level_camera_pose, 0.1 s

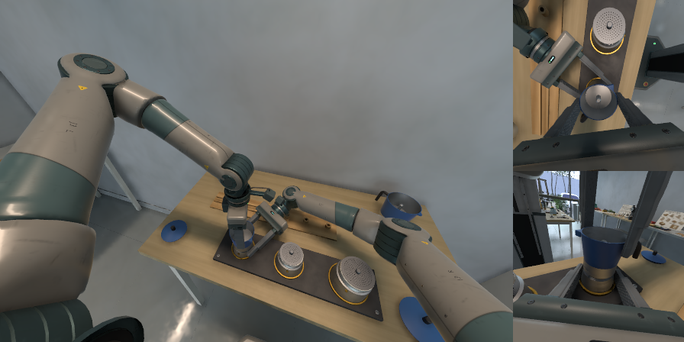R -47 599 314, -74 34 -57, -61 0 79, 74. L -49 517 313, 0 100 0, -2 0 -100, 83. Base. Camera 640, 0 63 77, 100 0 0
R488650329426534443439500579074 L488629328500600500498500400083 B500500500

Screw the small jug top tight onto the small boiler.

R488650329426534443439500579064 L488630328500600500498500400096
